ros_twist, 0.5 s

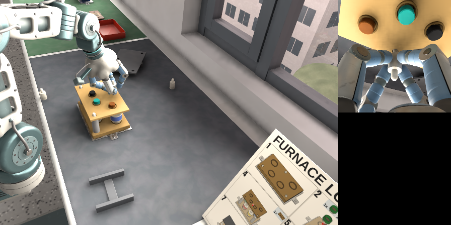R 472 77 125, 32 16 -93, 21 95 23, 18, tips 0 -18 156, 19 0 156, 0 19 156, -18 0 157. Base. Camera 245 -673 667, 40 65 -64, 88 -48 6

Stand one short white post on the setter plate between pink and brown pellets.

twist: {linear: {x: 0.002, y: 0.001, z: -0.024}, angular: {x: 0.00, y: 0.02, z: 0.00}}
gripper: {position: 0.002}
thumb: {thumb_x: 0.000, thumb_y: 0.000, thumb_z: 0.000}
index: {index_x: 0.000, index_y: 0.000, index_z: 0.000}
middle: {middle_x: 0.000, middle_y: 0.000, middle_z: 0.000}
ring: {ring_x: 0.000, ring_y: 0.000, ring_z: 0.000}
cmd_vel: {linear: {x: 0.000, y: 0.000}, angular: {z: 0.000}}
